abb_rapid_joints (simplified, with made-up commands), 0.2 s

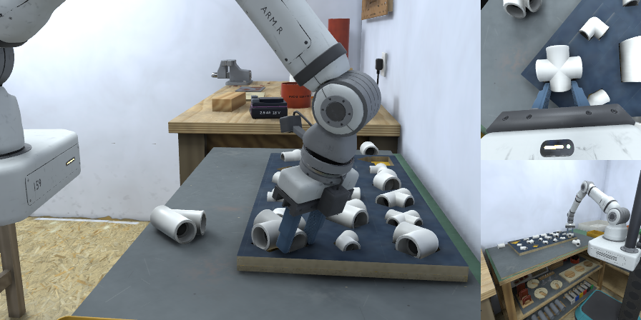R joints 18 53 88 14 58 -157, 580 -121 55, -24 29 -93, 78 63 0, 41. Torso joints 550. Base. Camera 517 -832 349, -2 97 -24, 100 2 -1
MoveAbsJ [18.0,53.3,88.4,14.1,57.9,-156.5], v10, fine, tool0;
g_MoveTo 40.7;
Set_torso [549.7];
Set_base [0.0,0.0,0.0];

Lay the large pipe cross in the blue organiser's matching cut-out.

MoveAbsJ [17.9,51.3,89.0,13.8,59.0,-156.0], v100, fine, tool0;
g_MoveTo 31.0;
Set_base [-0.1,0.0,0.0];
